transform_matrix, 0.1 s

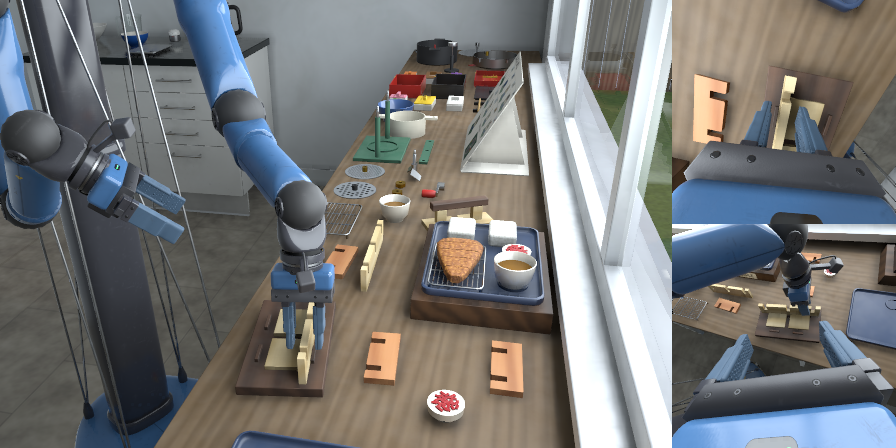R 488 -147 277, 44 63 -64, 82 -58 0, 94. L 649 -39 69, 12 -15 -98, -78 -63 0, 35. Base. Camera 1272 -593 682, -63 64 -44, 72 69 -3
right matrix: 0.370 0.818 0.441 0.488 0.522 -0.576 0.629 -0.147 0.768 -0.003 -0.640 0.277; gripper: 0.094
left matrix: 0.618 -0.777 0.119 0.649 -0.763 -0.629 -0.149 -0.039 0.191 0.002 -0.982 0.069; gripper: 0.035
base: 0.000 0.000 0.000

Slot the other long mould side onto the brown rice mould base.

right matrix: 0.370 0.818 0.441 0.488 0.522 -0.576 0.629 -0.147 0.768 -0.002 -0.640 0.277
left matrix: 0.618 -0.777 0.120 0.648 -0.763 -0.629 -0.149 -0.039 0.191 0.000 -0.982 0.074
